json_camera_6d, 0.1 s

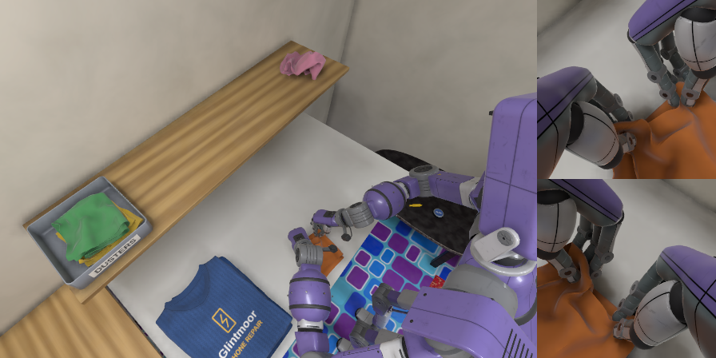R 190 206 1086, -6 67 74, -81 -46 35, 0, tips 15 38 124, 21 51 126, 5 51 124, -13 47 122. L 129 247 1060, 16 53 83, 35 76 -55, 0, tips 17 -49 120, 23 -60 126, 5 -54 124, -12 -52 121. Base. Camera 1826, 0 -56 -83
{"right": {"position": [0.190, 0.206, 1.086], "rotation": [-0.579, 0.576, -0.576, -0.813, -0.464, 0.353], "gripper": 0.000, "thumb": [0.015, 0.038, 0.124], "index": [0.021, 0.051, 0.126], "middle": [0.005, 0.051, 0.124], "ring": [-0.013, 0.047, 0.122]}, "left": {"position": [0.129, 0.247, 1.060], "rotation": [0.923, -0.380, 0.063, 0.350, 0.758, -0.551], "gripper": 0.000, "thumb": [0.017, -0.049, 0.120], "index": [0.023, -0.060, 0.126], "middle": [0.005, -0.054, 0.124], "ring": [-0.012, -0.052, 0.121]}, "base": [0.000, 0.000, 0.000]}

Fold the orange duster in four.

{"right": {"position": [0.188, 0.192, 1.069], "rotation": [-0.555, 0.600, -0.576, -0.828, -0.465, 0.313], "gripper": 0.000, "thumb": [0.019, 0.069, 0.109], "index": [0.019, 0.031, 0.116], "middle": [0.005, 0.043, 0.120], "ring": [-0.012, 0.048, 0.122]}, "left": {"position": [0.128, 0.234, 1.041], "rotation": [0.916, -0.392, 0.079, 0.374, 0.770, -0.517], "gripper": 0.000, "thumb": [0.019, -0.065, 0.112], "index": [0.020, -0.041, 0.118], "middle": [0.005, -0.048, 0.121], "ring": [-0.012, -0.052, 0.121]}, "base": [0.000, 0.000, 0.000]}
